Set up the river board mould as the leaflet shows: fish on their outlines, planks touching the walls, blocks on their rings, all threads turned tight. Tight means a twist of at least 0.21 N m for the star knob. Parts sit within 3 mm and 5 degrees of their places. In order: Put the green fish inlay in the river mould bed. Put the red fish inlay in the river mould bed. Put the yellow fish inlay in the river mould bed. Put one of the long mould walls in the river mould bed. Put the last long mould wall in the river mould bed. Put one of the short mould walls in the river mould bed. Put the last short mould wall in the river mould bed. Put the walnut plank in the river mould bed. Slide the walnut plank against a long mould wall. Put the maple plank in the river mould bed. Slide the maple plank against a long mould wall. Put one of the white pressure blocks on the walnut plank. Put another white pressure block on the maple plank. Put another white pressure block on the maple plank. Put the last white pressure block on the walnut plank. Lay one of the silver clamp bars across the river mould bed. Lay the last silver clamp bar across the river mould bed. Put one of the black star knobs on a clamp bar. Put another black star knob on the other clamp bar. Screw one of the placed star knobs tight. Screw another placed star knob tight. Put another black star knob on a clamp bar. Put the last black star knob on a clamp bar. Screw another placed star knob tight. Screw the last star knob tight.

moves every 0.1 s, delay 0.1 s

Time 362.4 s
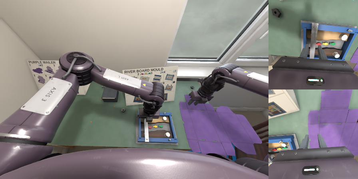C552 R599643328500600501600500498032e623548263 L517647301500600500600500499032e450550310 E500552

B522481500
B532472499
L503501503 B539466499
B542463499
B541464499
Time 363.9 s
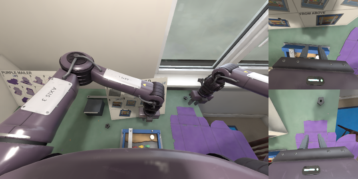C552 R599643328500600500600500498032e623548262 L517647301500600500600500499032e449550309 E500552

hold
R498498498 L498498498500500500503
L496495501500502500500e499490500
L491489505501504499500e493480500
L477476513501509499500e476473500
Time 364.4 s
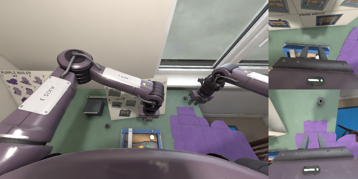C552 R598643328500600500600500498032e623548263 L515645302500600500600500496032e448546309 E500552

L463463520500515500500e463466497
L451457526500520500500
L446454530500523500500
L445454531499524500500e450465480
L445454532499524501500e458461474
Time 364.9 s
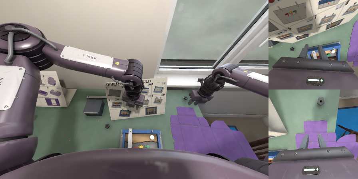C552 R599643328500600500600500498032e623548262 L490622317501600500591499459035e422527303 E500552

L445454532500524501500e463464470
L445456531500525500500e467473471
L444466531500525500500e473483475
L444477532500524501500
L444488532500524501500
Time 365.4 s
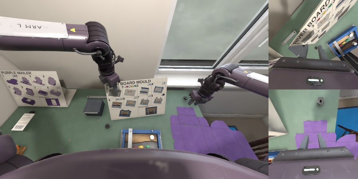C552 R599643328500600500600500498032e623548263 L460602334500600500563500423035e404514288 E500552

L444497532500524500500
L444506532501524500500
L444513532501525501500
L446525531501524501500
L450534529501523501500e497526515
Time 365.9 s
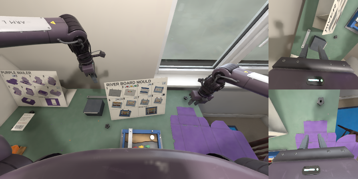C552 R599643328500600500600500498032e624548262 L430607352501600500523500403035e399517286 E500552

L459540523500519501500e497533517
L468542517500514500500e498534515
L481542510501509500500e499532513
L491541504e500530511
L498540501501501500500e502527510
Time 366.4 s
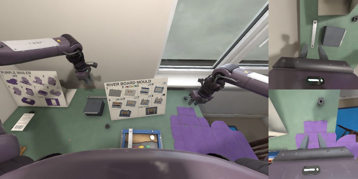C552 R599643327500600500600500498032e624548262 L415630361500600500500500400035e397533292 E500552

L500541499
L501541499
L500541499
L500540499
L500539499
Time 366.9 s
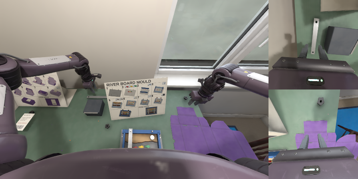C552 R599643327500600500600500498032e624548262 L415653361500600500500500400035e399546297 E500552

L500533499
L500526499
L500516499
L500508499
hold
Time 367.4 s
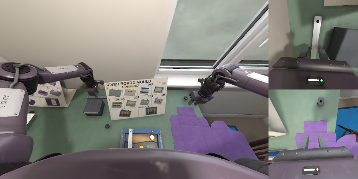C552 R599643327500600500600500498032e624548262 L415665361500600500500500400035e402554299 E500552

hold
hold
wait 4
L499505495500501501500
L498511492500502501500
L499515494
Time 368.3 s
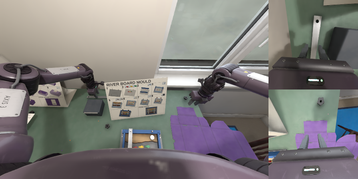C552 R599643327500600500600500498032e624548262 L415668360500600500499500400035e402555299 E500552

L499515497
L500510499
L499505499
hold
hold
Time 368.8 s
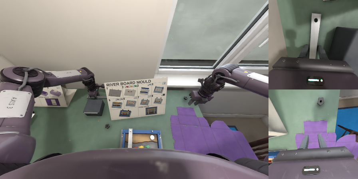C552 R599643327500600500600500498032e624548262 L415673359500600500498500400035e403558299 E500552

L500499499500500500475
hold
hold
hold
hold
hold
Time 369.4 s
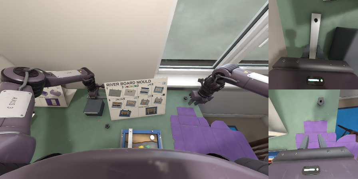C552 R599643327500600500600500498032e624548262 L415673359500600500498500400023e403558299 E500552

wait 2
L499495498
L499488498
L499475499
L500463499
L500456499
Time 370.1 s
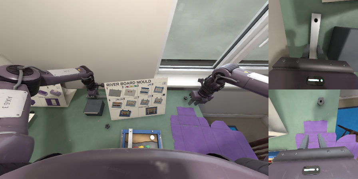C552 R599643327500600500600500498032e624548262 L415665359499600500498500400023e400551297 E500552

L500454498
L500454498
L500455499
L500455499
L500454499
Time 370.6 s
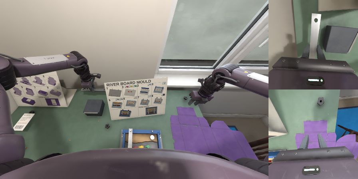C552 R599643327500600500600500498032e624548262 L415641359500600500498500400023e395538293 E500552

L500454499
L500454499
L500455498
L501455496
L505457488e501479491
